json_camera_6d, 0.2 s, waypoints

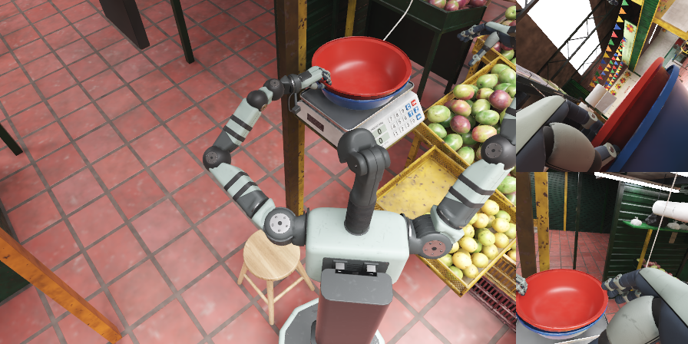R 548 -322 1071, -61 41 68, -1 -86 50, 81, tips 13 -10 103, 18 89 104, 3 90 105, -11 90 102. L 235 -299 1381, 71 11 70, -58 66 48, 0, tips 13 -33 103, 18 -43 105, 4 -42 104, -10 -42 102. Camera 2349, -8 -60 -79
{"right": {"position": [0.548, -0.322, 1.071], "rotation": [-0.794, -0.297, -0.531, -0.014, -0.864, 0.503], "gripper": 0.081, "thumb": [0.013, -0.010, 0.103], "index": [0.018, 0.089, 0.104], "middle": [0.003, 0.090, 0.105], "ring": [-0.011, 0.090, 0.102]}, "left": {"position": [0.235, -0.299, 1.381], "rotation": [0.408, 0.742, -0.532, -0.577, 0.661, 0.479], "gripper": 0.000, "thumb": [0.013, -0.033, 0.103], "index": [0.018, -0.043, 0.105], "middle": [0.004, -0.042, 0.104], "ring": [-0.010, -0.042, 0.102]}}

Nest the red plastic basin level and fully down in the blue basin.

{"right": {"position": [0.548, -0.321, 1.070], "rotation": [-0.794, -0.296, -0.531, -0.014, -0.865, 0.502], "gripper": 0.081, "thumb": [0.013, -0.010, 0.103], "index": [0.018, 0.089, 0.104], "middle": [0.003, 0.090, 0.105], "ring": [-0.011, 0.090, 0.102]}, "left": {"position": [0.235, -0.298, 1.379], "rotation": [0.410, 0.742, -0.531, -0.574, 0.662, 0.483], "gripper": 0.000, "thumb": [0.015, -0.064, 0.085], "index": [0.016, -0.020, 0.090], "middle": [0.004, -0.032, 0.097], "ring": [-0.009, -0.036, 0.099]}}
